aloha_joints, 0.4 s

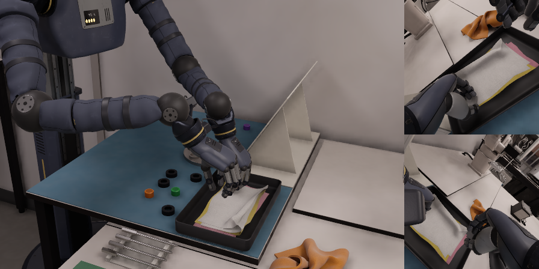R joints 42 26 -43 78 43 -60 9, 640 -141 122, -3 6 -100, 91 40 0, 16, tips 15 31 125, 21 62 126, 4 63 125, -12 63 122, -28 65 109. L joints 37 2 -46 66 12 -76 51, 571 8 31, -27 -9 -96, -95 -14 28, 17, tips 15 -31 125, 21 -63 126, 5 -63 125, -12 -63 122, -28 -65 109. Torso joints 771. Base. Camera 1119 -926 670, -51 75 -41, 82 57 2
[0.639, 0.030, -0.803, 1.155, 0.214, -1.335, 0.893, 0.17, 0.015, -0.031, 0.125, 0.021, -0.063, 0.126, 0.005, -0.063, 0.125, -0.012, -0.063, 0.122, -0.028, -0.065, 0.109, 0.727, 0.447, -0.748, 1.361, 0.742, -1.045, 0.151, 0.17, 0.015, 0.031, 0.125, 0.021, 0.062, 0.126, 0.004, 0.063, 0.125, -0.012, 0.063, 0.122, -0.028, 0.065, 0.109, 0.771, 0.000, 0.000, 0.000]

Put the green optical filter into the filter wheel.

[0.637, 0.079, -0.840, 1.279, 0.160, -1.349, 0.948, 0.18, 0.015, -0.031, 0.125, 0.021, -0.063, 0.126, 0.004, -0.063, 0.125, -0.012, -0.062, 0.122, -0.028, -0.065, 0.109, 0.728, 0.447, -0.748, 1.363, 0.742, -1.047, 0.153, 0.17, 0.015, 0.031, 0.125, 0.021, 0.062, 0.125, 0.004, 0.062, 0.125, -0.012, 0.063, 0.122, -0.028, 0.065, 0.109, 0.770, 0.000, 0.000, 0.000]
